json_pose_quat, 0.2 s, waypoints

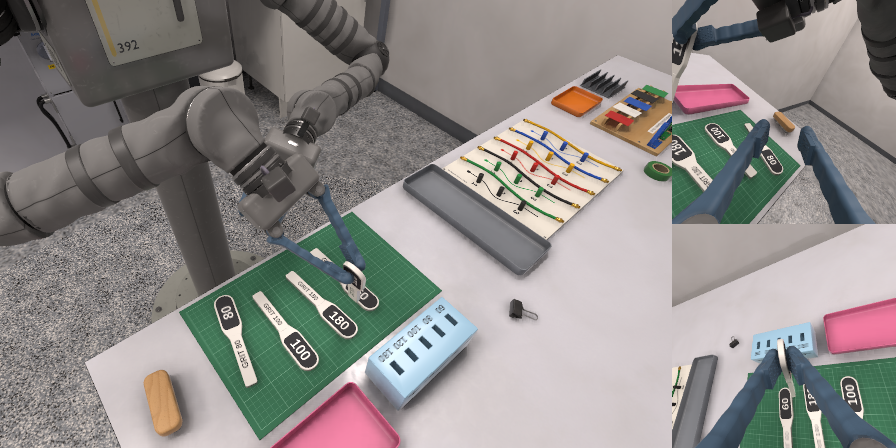R 661 -4 216, 71 28 -64, 11 -95 -30, 7. L 461 -19 172, 52 -83 -18, -80 -55 25, 38. Camera 873 -235 650, -49 46 -74, 65 76 5
{"right": {"position": [0.661, -0.004, 0.216], "rotation": [0.160, -0.906, 0.011, -0.391], "gripper": 0.007}, "left": {"position": [0.461, -0.019, 0.172], "rotation": [0.378, 0.714, -0.286, 0.516], "gripper": 0.038}}

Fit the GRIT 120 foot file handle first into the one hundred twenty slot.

{"right": {"position": [0.687, 0.026, 0.230], "rotation": [0.061, -0.893, 0.007, -0.446], "gripper": 0.000}, "left": {"rotation": [0.379, 0.714, -0.286, 0.515]}}
